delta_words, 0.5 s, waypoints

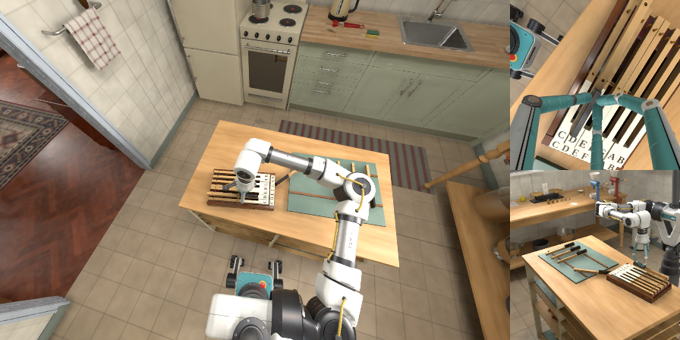R -58 803 303, -11 99 4, 9 -3 100, 4, tips 0 -11 198, 4 6 197, -4 6 197. Base. Camera 907, 0 88 47, 100 0 0

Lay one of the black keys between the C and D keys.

R right 1 down 39 tipaway 1 open 23t500525489i475482485m524482486 B500500500
